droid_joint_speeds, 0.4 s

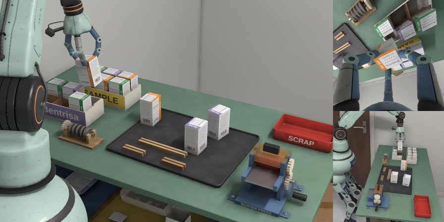R joints -27 33 86 -13 55 4, 515 226 211, 9 -12 -99, 86 51 1, 50, tips 0 -33 146, 28 17 146, -29 16 146. Torso joints 303. Base. Camera -675 -732 843, 77 43 -48, 49 -87 0

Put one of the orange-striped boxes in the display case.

[-0.04, 0.07, -0.03, -0.02, -0.02, 0.02, 0.75, 0.000, 0.000, 0.000, 0.000, 0.000, 0.000, 0.000, 0.000, 0.000, 0.000, 0.000, 0.000, 0.000]
